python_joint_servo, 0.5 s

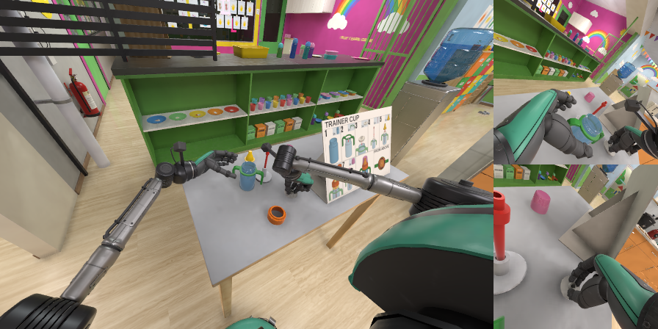R joints 36 69 -42 117 37 -108 120, 419 -403 25, -1 0 -100, 9 -100 0, 10, tips 15 34 125, 24 59 126, 6 59 126, -10 40 66, -22 39 59. L joints 52 -3 -42 58 92 -44 10, 549 -219 105, -42 -86 -29, -90 44 0, 88, tips 15 5 125, 21 -98 125, 4 -98 126, -12 -99 122, -27 -97 106. Torso joints 229. Base. Head -27 33. Camera 142 -40 489, 66 -38 -65, -45 -89 6
right.servo_j([0.625, 1.213, -0.741, 2.041, 0.645, -1.876, 2.101])
right.gripper.move(0.010)
right.move_thumb(0.015, 0.034, 0.125)
right.move_index(0.024, 0.059, 0.126)
right.move_middle(0.006, 0.059, 0.126)
right.move_ring(-0.010, 0.040, 0.066)
right.move_little(-0.022, 0.039, 0.059)
left.servo_j([0.903, -0.054, -0.738, 1.013, 1.602, -0.769, 0.175])
left.gripper.move(0.088)
left.move_thumb(0.015, 0.005, 0.125)
left.move_index(0.021, -0.098, 0.125)
left.move_middle(0.004, -0.098, 0.126)
left.move_ring(-0.012, -0.099, 0.122)
left.move_little(-0.027, -0.097, 0.106)
torso.move(0.229)
base.move(0.000, 0.000, 0.000)
head.move(-0.470, 0.577)

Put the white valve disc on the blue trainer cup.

right.servo_j([0.624, 1.212, -0.742, 2.040, 0.643, -1.876, 2.101])
right.gripper.move(0.000)
right.move_thumb(0.016, 0.048, 0.120)
right.move_index(0.023, 0.053, 0.123)
right.move_middle(0.006, 0.052, 0.123)
right.move_ring(-0.010, 0.040, 0.064)
right.move_little(-0.021, 0.039, 0.056)
left.move_index(0.021, -0.099, 0.125)
head.move(-0.469, 0.576)
